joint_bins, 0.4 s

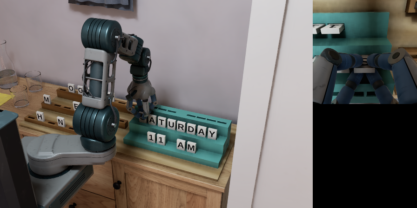R joints 64 -66 9 122 0 45 -43, 467 -139 126, 7 0 -100, 71 71 5, 15, tips 0 -18 156, 18 0 157, 0 16 157, -17 0 156. Torso joints 582. Base. Camera -654 -722 917, 78 36 -51, 42 -91 -1

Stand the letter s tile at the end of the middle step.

128 128 128 128 128 128 128 33 128 123 129 135 128 130 128 135 130 122 128 130 128 128 128 128
